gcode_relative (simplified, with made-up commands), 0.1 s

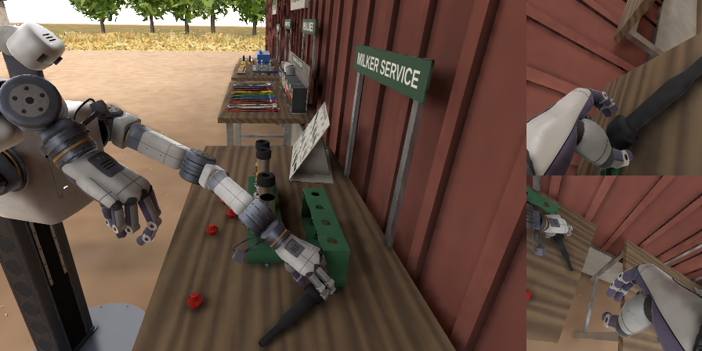R 504 -305 334, -1 -1 -100, 100 0 -1, 24, tips 15 27 124, 24 66 125, 6 67 125, -10 40 66, -21 39 59. L 790 -52 47, 41 15 -90, -79 56 -26, 66, tips 15 -7 125, 23 -87 125, 6 -87 125, -10 -40 66, -22 -39 59. Base. Camera 797 -680 641, -20 88 -43, 97 22 1

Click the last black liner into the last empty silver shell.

T2 G91 G1 X1.5 Y1.1 Z-3.9 A0.0 B0.0 C0.0 S65.6
